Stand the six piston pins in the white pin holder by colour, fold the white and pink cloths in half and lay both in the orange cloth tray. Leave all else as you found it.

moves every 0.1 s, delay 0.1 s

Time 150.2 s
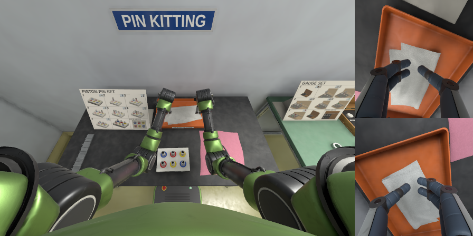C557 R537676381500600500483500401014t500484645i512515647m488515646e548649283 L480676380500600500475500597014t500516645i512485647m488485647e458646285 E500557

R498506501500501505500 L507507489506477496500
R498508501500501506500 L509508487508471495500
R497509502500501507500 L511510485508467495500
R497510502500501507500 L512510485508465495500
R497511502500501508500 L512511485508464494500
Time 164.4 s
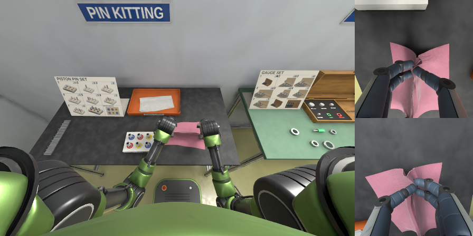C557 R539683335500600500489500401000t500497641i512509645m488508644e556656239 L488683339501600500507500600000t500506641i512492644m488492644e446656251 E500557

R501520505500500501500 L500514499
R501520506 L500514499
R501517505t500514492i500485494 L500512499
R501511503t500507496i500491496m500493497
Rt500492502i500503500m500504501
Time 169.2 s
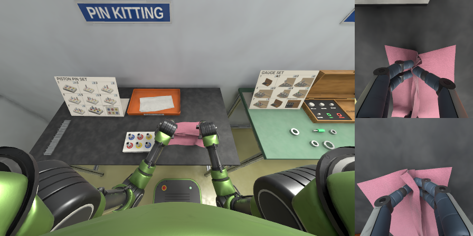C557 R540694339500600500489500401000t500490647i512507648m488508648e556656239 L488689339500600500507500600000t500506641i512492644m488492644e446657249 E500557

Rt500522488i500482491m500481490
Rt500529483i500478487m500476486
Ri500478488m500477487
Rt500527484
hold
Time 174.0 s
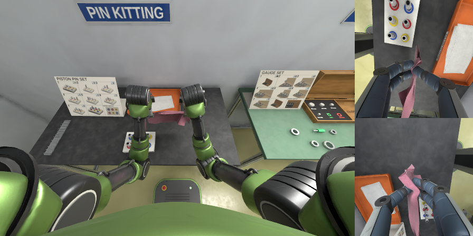C557 R512638347500600500501500400000t500493645i512504647m488504648e537649280 L460638347501600500489500599000t500506641i512492644m488492644e451651278 E500557

B501502500
B505511499
B511525499
B518538498
B522547498
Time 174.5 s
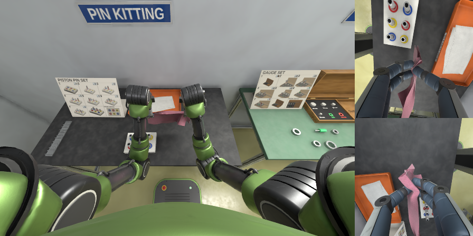C557 R511638348499600501501501400000t500493645i512504647m488504648e534649281 L459638348500600500489500599000t500506641i512492644m488492644e448651279 E500557

B523550497
B522548497
B519540498
B513529499
L506497496500500501500 B507515499
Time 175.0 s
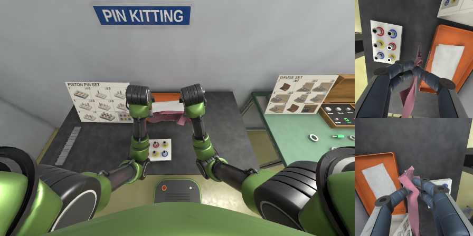C557 R513638347500600500501500400000t500493645i512504647m488504648e539648279 L461639347501600500489500599000t500506641i512492644m488492644e453651277 E500557

hold
hold
hold
hold
hold
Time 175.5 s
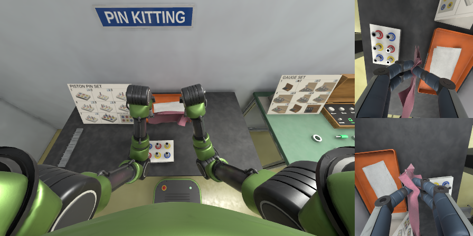C557 R512638347500600500501500400000t500493645i512504647m488504648e536649280 L460638347500600500489500599000t500506641i512492644m488492644e450651278 E500557

hold
hold
L501499498
hold
hold
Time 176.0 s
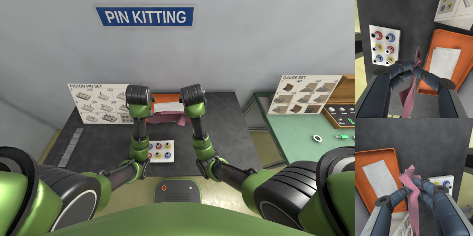C557 R512638347500600500501500400000t500493645i512504647m488504648e537649280 L460638347501600500489500599000t500506641i512492644m488492644e451651278 E500557

hold
hold
hold
hold
hold
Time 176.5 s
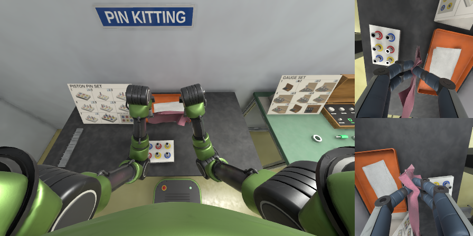C557 R512638347500600500501500400000t500493645i512504647m488504648e537649280 L460638347500600500489500599000t500506641i512492644m488492644e451651278 E500557

hold
hold
hold
hold
hold
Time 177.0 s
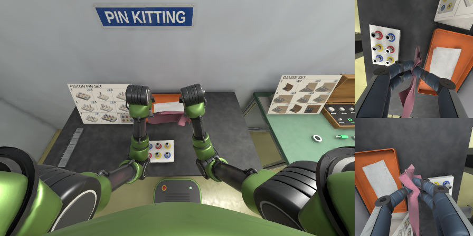C557 R512638347500600500501500400000t500493645i512504647m488504648e537649280 L460638347500600500489500599000t500506641i512492644m488492644e451651278 E500557

hold
hold
hold
R500505500 L500505500
R499513502500499500500 L499513502
R497526505 L497526504
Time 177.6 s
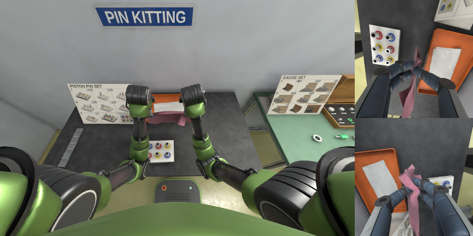C557 R512638347500600500501500400000t500493645i512504647m488504648e537649280 L460639347500600500489500599000t500506641i512492644m488492644e451651278 E500557

R496538508500498500500 L496537507
R496546510 L495545508
R496550511500498500500 L495550509500499500500
R495551511 L495551510
R495551513501498500500 L495551512
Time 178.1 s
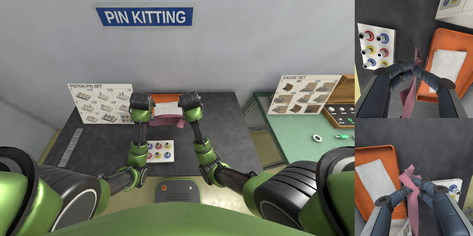C557 R510653351500600500503500400000t500493645i512504647m488504647e540651273 L459653350500600499489501599000t500506641i512492644m488492644e448654269 E500557

R496547519501498500500 L495546519501499500500
R497540527 L496539526
R498529535 L498529534
R499521541 L499520540
R499514545 L499514544
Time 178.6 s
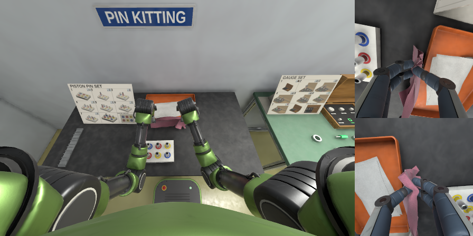C557 R508671360501600500505500400000t500493645i512504647m488504647e542652272 L457671359500600499488501599000t500506641i512492644m488492644e447654266 E500557

R500512546 L499511546
R500511546 L499511546
R500511546 L499511545
R500512545 L499512544
R500513544 L499514543
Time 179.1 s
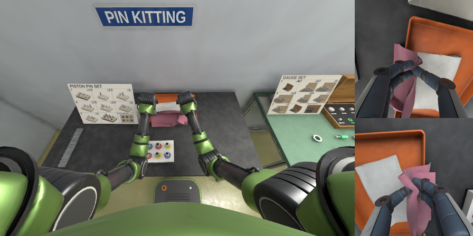C557 R508677378500600499505499400000t500493645i512504647m488504647e539647284 L457676377500600499487501599000t500506641i512492644m488492644e448650279 E500557

R500515542 L499516541
R500518539 L499518538
R500520536 L500520536
R500521534 L500521533
R501519531 L500520530
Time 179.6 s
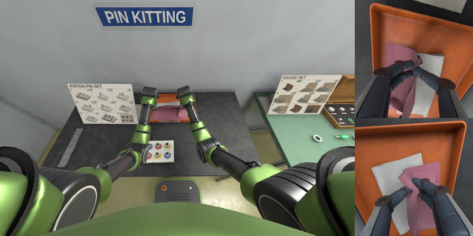C557 R507684394500600499505499400000t500493645i512504647m488504647e537640296 L456683394500600499487501599000t500506641i512492644m488492644e449644292 E500557

R501516527m500479488 L500516526
R501511521t500516490i500488492m500488492 L500511521t500492496i500508496m500507496
R500506516t500499498i500504498m500505498 L500506516t500506502i500496501m500495501
R500502512t500486500i500516499m500517499 L499503512t500516504i500487502m500487502
R500500511t500483501i500518500m500518500 L499500510t500518504i500486502m500486502
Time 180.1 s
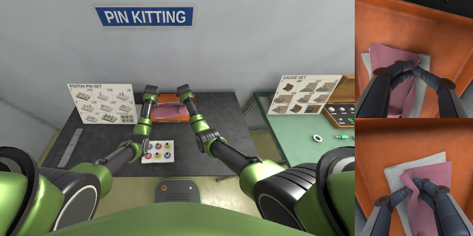C557 R507690405500600500505500400000t500493644i512506646m488505646e535633305 L456690404500600499487501599000t500507641i512491645m488491644e449638300 E500557

R500499510t500485502m500515501 L500499509t500513503
R500498510t500494501i500506501m500506501 L500498510t500505501i500496501m500495501
R500499509 L500499509i500499500m500499500
R500499509 L500499509
R500498509 L500498509
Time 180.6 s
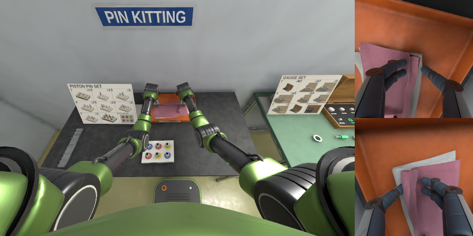C557 R507690410500600500505500400029t500476646i512522647m488522647e534629309 L456690409500600500487500599029t500524646i512478647m488478647e450635305 E500557

R501498509 L500498509
R501496509 L500496509
R501493507 L500493508
R500487505 L500488505
R500481500 L501481501
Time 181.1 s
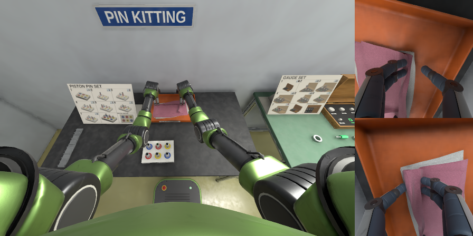C557 R507689414500600500505500400029t500476646i512522647m488522647e533624313 L456690413500600500487500599029t500524646i512478647m488478646e450631308 E500557

R500475494 L501474494
R501471487 L501470487
R501466479 L501465479
R501463474 L501463474
R501467475 L501468475
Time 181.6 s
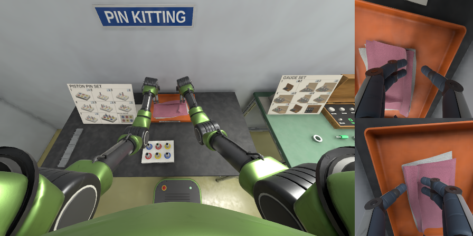C557 R507680412500600501505501400029t500476646i512522647m488522647e534627310 L456680410500600500487500599029t500524646i512478647m488478646e450633306 E500557

R500475479 L501475480
R500484487 L500485488
hold
L500497497
hold
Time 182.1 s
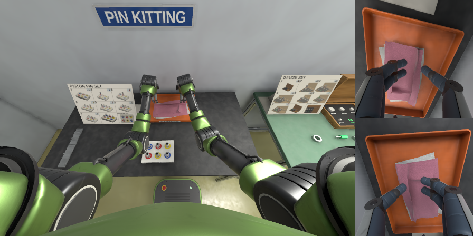C557 R507671405500600501505501400029t500476646i512522647m488522647e535632306 L456671404500600500487500599029t500524646i512478647m488478646e450637303 E500557

hold
hold
hold
R500496495t500497500i500504500m500504500 L501496495t500504500i500496500m500495500
R500492490t500488500i500512500m500512500 L501492489t500512500i500487500m500487500
R499484479t500485500i500515500m500515500 L501484479500500501500t500515500i500485500m500485500
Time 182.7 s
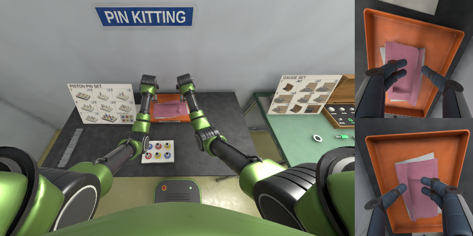C557 R507670404500600500505500400030t500476646i512523647m488523647e534632306 L456670403500600500487500599030t500524646i512477647m488477646e450637302 E500557

R499477468 L501476468
R499470456 L502470456m500494500
R501467449 L502466448
R502468448 L501468447
R503472452 L500472452
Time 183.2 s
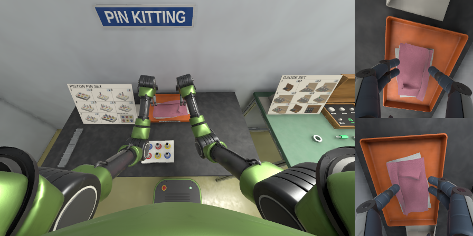C557 R507661392500600501505501400059t500461646i512537647m488537647e535638298 L457662391500600501487499599059t500539646i512463647m488463646e450642295 E500557

R503479462 L500479463
R503485473 L500486474
L500492485
L500496492
hold
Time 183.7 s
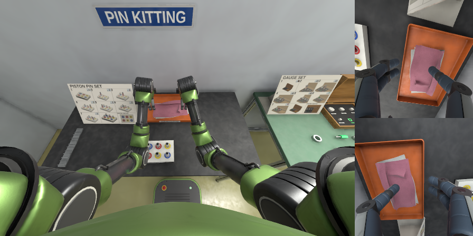C557 R508653378500600501505501400059t500461646i512537647m488537647e536643292 L457653377500600500487500599060t500539646i512463647m488463646e450646288 E500557

hold
R500499498
hold
hold
hold
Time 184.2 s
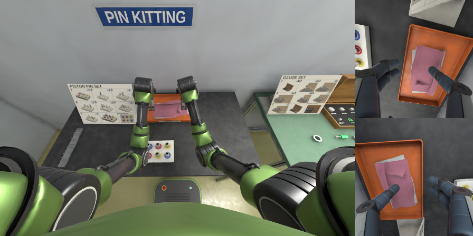C557 R508653377500600500505500400059t500461646i512537647m488537647e536643291 L457653376500600500487500599060t500539646i512463647m488463646e450646288 E500557

hold
hold
hold
hold
hold
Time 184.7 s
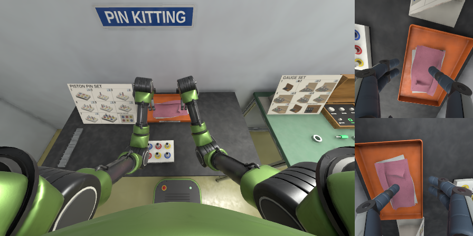C557 R508653377500600500505500400059t500461646i512537647m488537647e536643291 L457653376500600500487500599060t500539646i512463647m488463646e450646288 E500557

done
